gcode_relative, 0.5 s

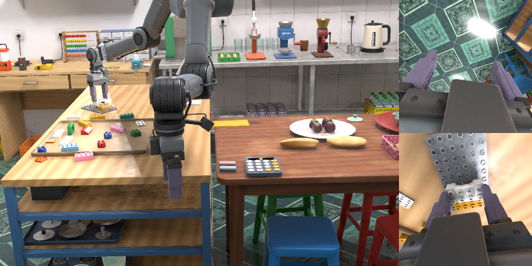R 381 -668 909, 0 0 -100, -78 -63 0, 57. L 203 737 1044, 0 0 -100, 0 -100 0, 94. Base. Camera 321 1832 1527, -16 -94 -31, -98 18 -3

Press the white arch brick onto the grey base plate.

T1 G91 G1 X-0.8 Y2.8 Z-11.1 A0.4 B0.3 C0.0 S46.8
